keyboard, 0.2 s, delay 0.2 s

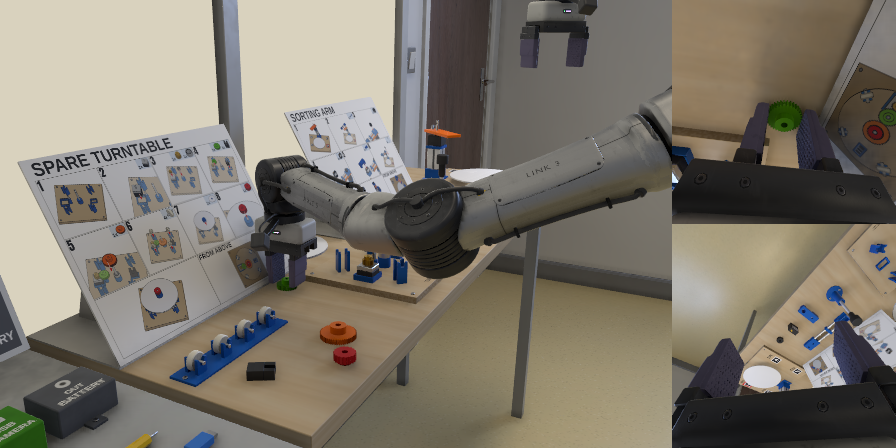R 404 42 1198, 0 100 0, -93 0 -36, 94. L -88 395 1009, 1 100 0, -87 0 49, 32. Base. Camera 1217, 0 29 96, 100 1 0

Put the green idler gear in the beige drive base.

L> x25
